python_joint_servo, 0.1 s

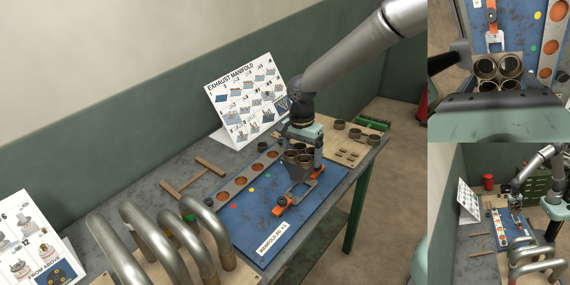R joints -16 22 -5 112 6 49 97, 478 107 123, -6 4 -100, 100 2 -6, 94. Torso joints 535. Base. Camera 133 662 675, 67 -47 -58, -66 -74 -16
arm.servo_j([-0.282, 0.382, -0.081, 1.955, 0.104, 0.860, 1.690])
arm.gripper.move(0.094)
torso.move(0.535)
base.move(0.000, 0.000, 0.000)

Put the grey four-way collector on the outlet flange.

arm.servo_j([-0.317, 0.395, -0.067, 1.991, 0.113, 0.809, 1.728])
arm.gripper.move(0.083)
